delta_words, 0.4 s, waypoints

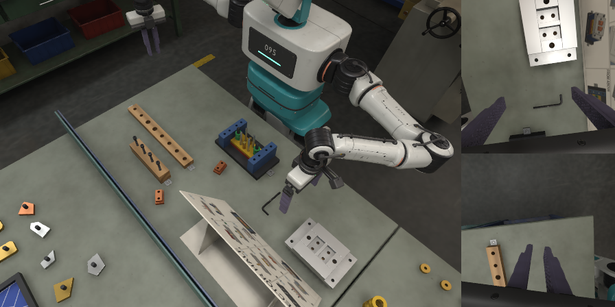R -300 790 1056, 0 100 -1, 89 1 46, 22. L 212 849 447, 0 100 1, -74 1 -67, 128. Base. Camera 983, 1 82 58, 100 -1 0

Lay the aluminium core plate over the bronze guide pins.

R right 0 tipaway 0 L right 60 down 35 near 130 tipnear 1
